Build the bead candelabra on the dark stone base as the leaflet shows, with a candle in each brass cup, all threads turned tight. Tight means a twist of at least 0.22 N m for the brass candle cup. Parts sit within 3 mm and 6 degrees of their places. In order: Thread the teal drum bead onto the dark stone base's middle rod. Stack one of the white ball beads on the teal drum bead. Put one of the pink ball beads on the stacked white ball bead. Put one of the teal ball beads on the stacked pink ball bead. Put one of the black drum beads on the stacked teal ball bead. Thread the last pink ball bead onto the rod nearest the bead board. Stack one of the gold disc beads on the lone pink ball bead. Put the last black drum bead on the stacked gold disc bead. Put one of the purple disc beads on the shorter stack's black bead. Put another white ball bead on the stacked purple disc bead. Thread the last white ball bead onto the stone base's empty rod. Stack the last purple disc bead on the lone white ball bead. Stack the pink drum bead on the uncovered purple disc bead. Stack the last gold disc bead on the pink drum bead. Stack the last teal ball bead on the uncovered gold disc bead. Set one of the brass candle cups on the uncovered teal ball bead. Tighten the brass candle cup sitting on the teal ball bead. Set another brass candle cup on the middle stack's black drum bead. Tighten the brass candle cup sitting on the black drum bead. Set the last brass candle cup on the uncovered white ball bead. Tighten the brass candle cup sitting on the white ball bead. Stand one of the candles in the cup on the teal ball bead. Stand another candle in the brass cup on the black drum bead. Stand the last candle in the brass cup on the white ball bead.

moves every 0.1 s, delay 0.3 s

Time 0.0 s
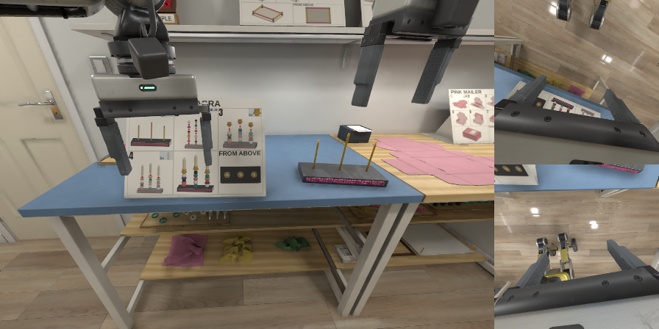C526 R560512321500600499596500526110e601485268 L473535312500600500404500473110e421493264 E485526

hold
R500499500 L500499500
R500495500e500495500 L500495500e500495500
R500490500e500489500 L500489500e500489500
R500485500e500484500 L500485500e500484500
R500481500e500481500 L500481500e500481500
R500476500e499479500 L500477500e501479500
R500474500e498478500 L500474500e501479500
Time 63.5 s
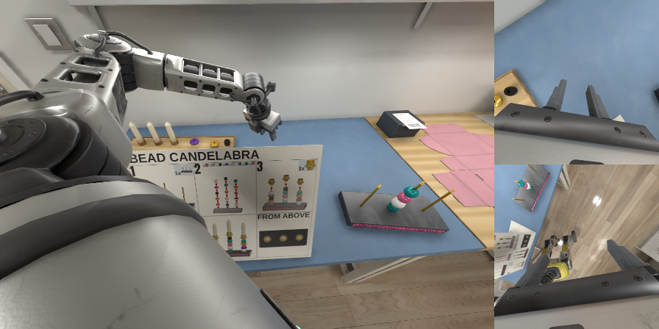C547 R613503229500600500572500430110e589476167 L521603375529591531573500431038e440532339 E544548

L455516523
L456515523
L461513520
L468511516
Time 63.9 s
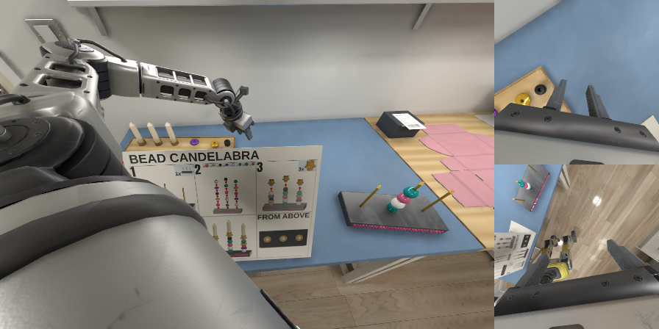C547 R613504229500600500572500430110e589476167 L501610385529591531573500431038e429534334 E544548

L482507509
L495502503
hold
hold
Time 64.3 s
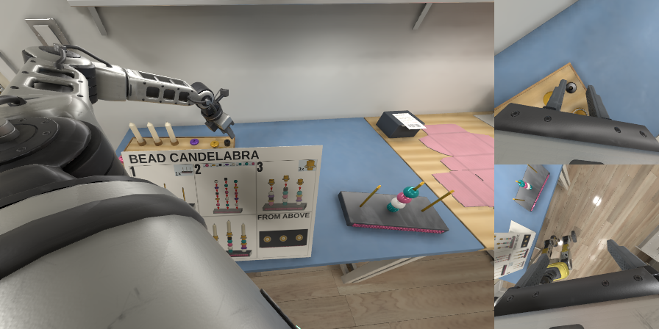C547 R613504229500600500572500430110e589476167 L485615393529591531573500431038e424535330 E544548

L499511500
L498521501
L498523501
L499520500
L500512499
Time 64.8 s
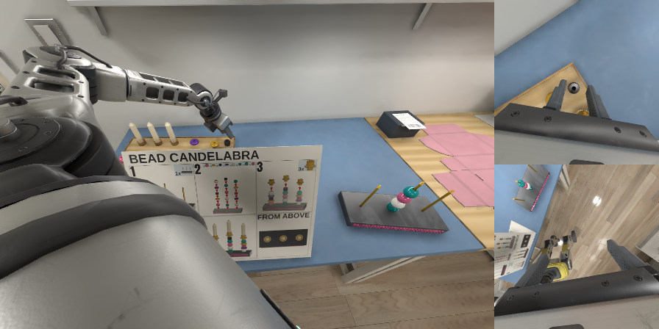C547 R613504229500600500572500430110e589476167 L485617394529591531573501431038e424535331 E544548

hold
hold
L500499500500500500476
hold
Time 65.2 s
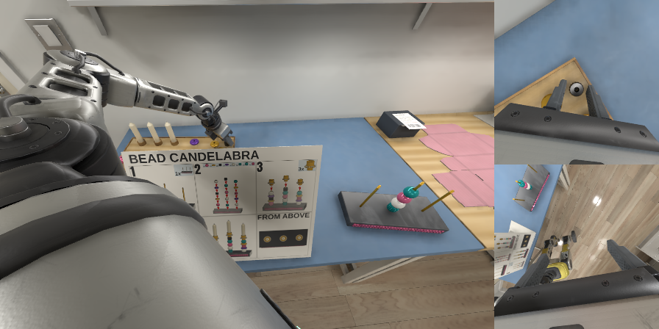C548 R613504229500600500572500430110e589476167 L484626394529591531573500431038e427537332 E544548

hold
hold
hold
hold
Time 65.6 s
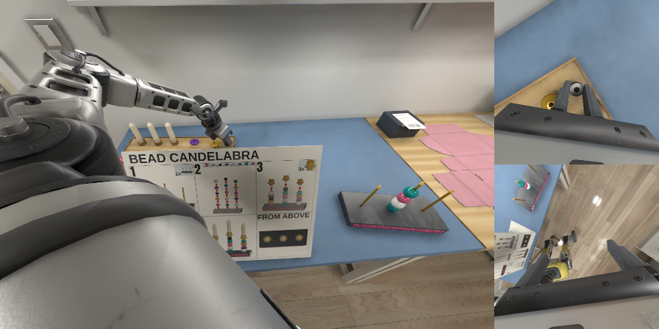C547 R613504229500600500572500430110e589476167 L484626394529591531573500431024e427537332 E544548

L503481499
L508463496500501500500
L520462489499502500500
L534471483499503500500
L543478479500503500500
L545482477500502500500e516495511
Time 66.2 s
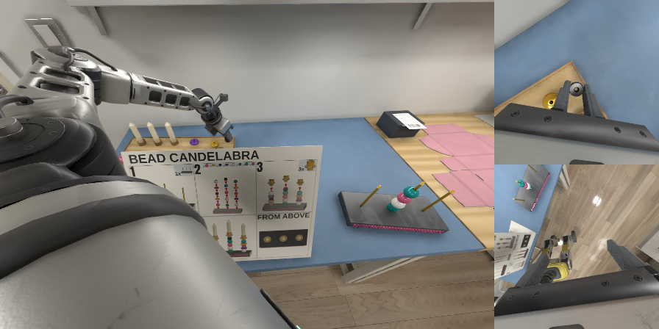C548 R613504229500600500572500430110e589476167 L486617393529591531572501431024e424535331 E544548

L546483476500502500500e520494513
L546484476500503500500e523495513
L546485476500503500500e526496513
L547484476500503499500e530496513
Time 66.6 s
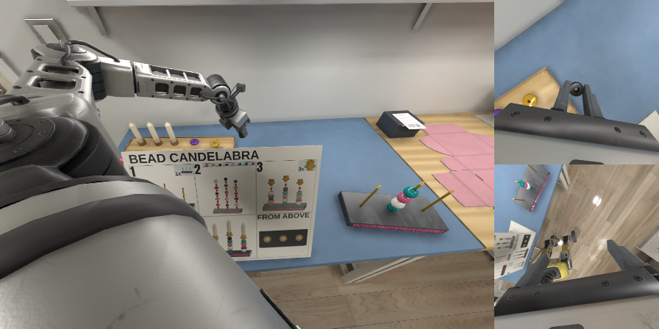C548 R613504229500600499572500430110e589476167 L503607384530591529570500428024e428534333 E544548

L546484476e532495512
L546485474499502500500e534494511
L545487473500503500500e538495510
L545488473500503500500e538494507
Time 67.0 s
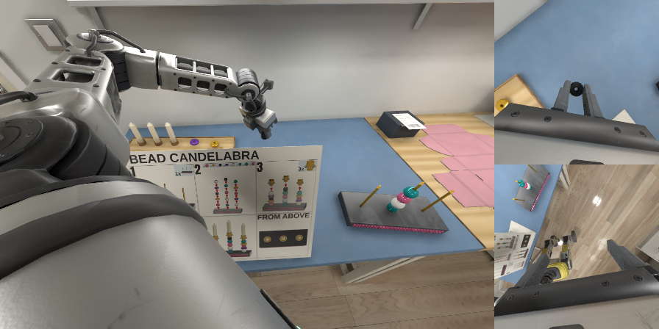C547 R613504229500600500572500430110e589476167 L524599373531591528566500425024e439531339 E544548

Re500502501 L545489472500503500500e541494505
L545489472500503500500e542496503
L544490470e544493500
L543493469500502500500
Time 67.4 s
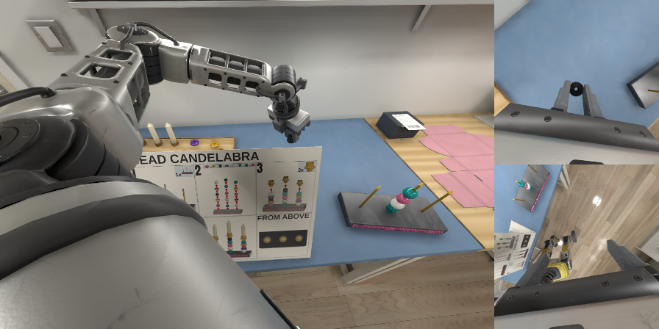C547 R613503229500600500572500430110e589476167 L544593361532591527564500423024e456528343 E544548

L544492469500503500500
L544493468500503499500
L543494467500503499500
L542495467500503500500
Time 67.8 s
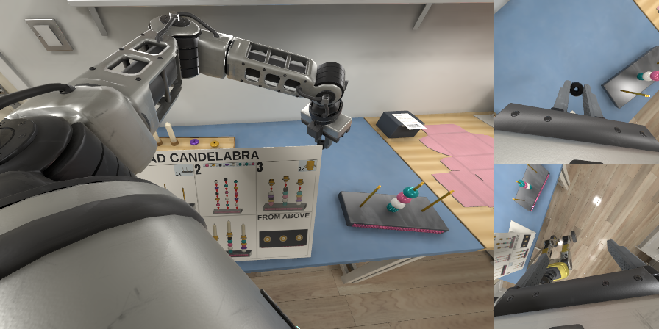C547 R613504229500600500572500430110e589477167 L564589348533591526561501421024e475526343 E544548

L542495467500503500500
L542496467e544497477
L542496466500502499500
L542495467500503499500
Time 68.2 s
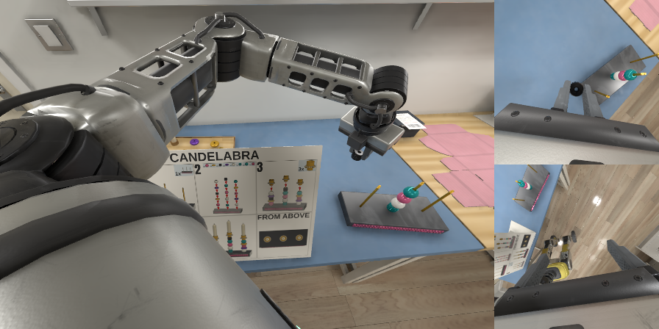C547 R613504229500600500572500430110e589476167 L583586333534591524557500418024e495526338 E544548

L537496471500503500500
L530496476
L517498486500501499500
hold
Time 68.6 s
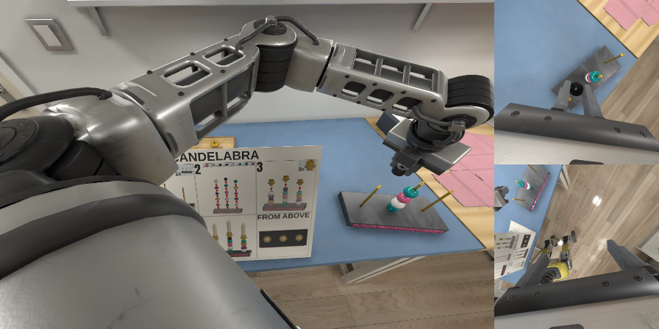C547 R613504229500600500572500430110e589476167 L602585318535591523554500416024e514526326 E544548

hold
hold
L508502505
L514504509
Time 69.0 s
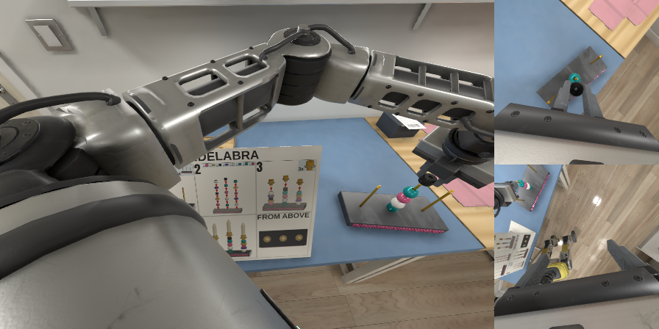C547 R613504229500600500572500430110e589477167 L610584312536591522553500415024e522527319 E544548

L510507507
L504509503
L501510501
L500512500
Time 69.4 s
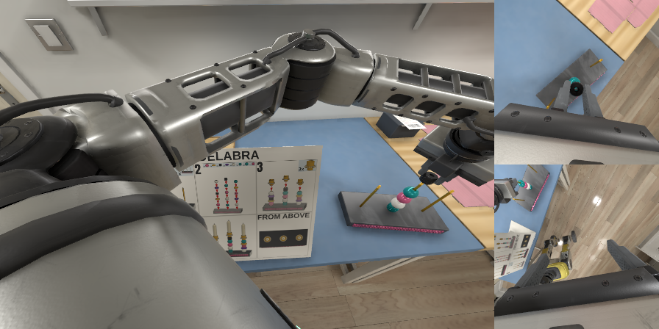C547 R613504229500600500572500430110e589477167 L613585314536591522553500415024e524528317 E544548

L500518500
L500521500501500500512
L500514500
L500504500500500500500
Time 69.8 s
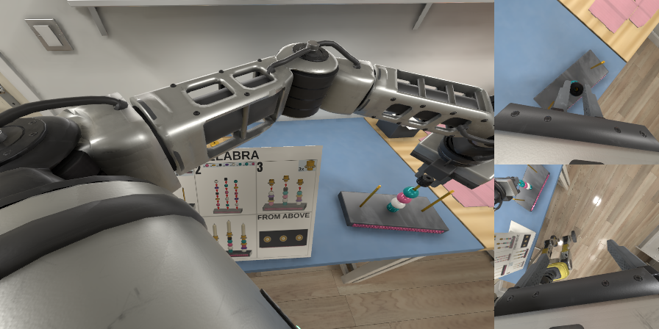C547 R613504229500600500572500430110e589477167 L614589315536591522553500415024e524531316 E544548

hold
hold
hold
L497484502500497500500
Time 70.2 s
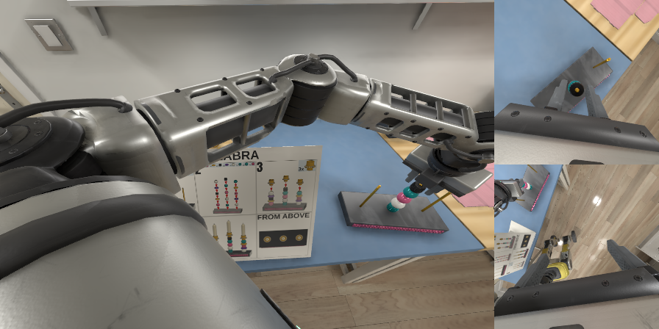C547 R613504229500600500572500430110e589477167 L614595315536591522553500415036e525534315 E544548

L492470504500493500500
L482474512500490500500
L471488521500487500500
L462498528500485500500
L457504531500483500500
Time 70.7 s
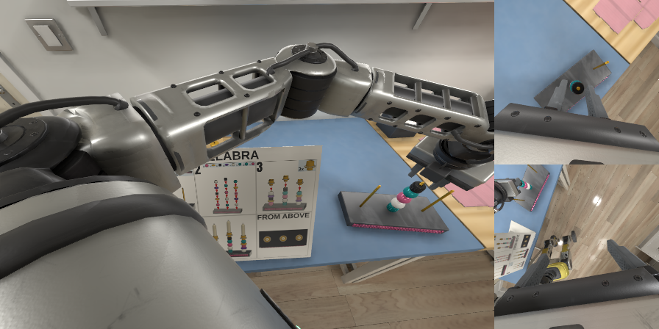C547 R613504229500600500572500430110e589477167 L613588315535591524557500418036e524530317 E544548

L455505532500482500500
L455505533500482501500
L455505532499483501500e467495519
L455505532500483500508
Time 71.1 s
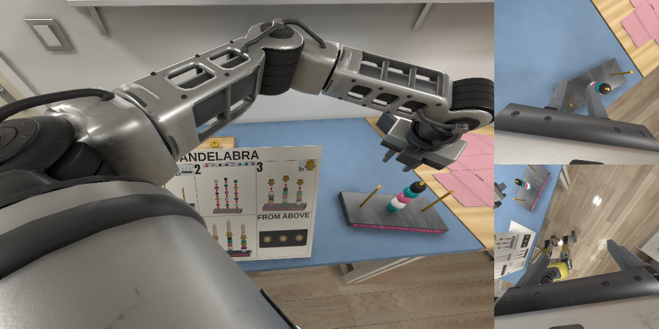C548 R613504229500600500572500430110e589477167 L597586327529590532574500433036e512526328 E544548

L455505531500482500500
L455505531500482501500
L454505530500483501500
L453505528500483500500
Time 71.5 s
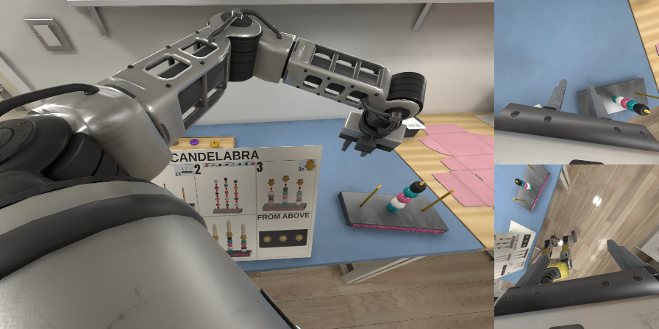C547 R613504229500600500572500430110e589477167 L577588341520590538589500455044e497525337 E544548

L452505525500482500500e466499507
L450506523500482501500
L450506521500483501500
L449507520500483500500
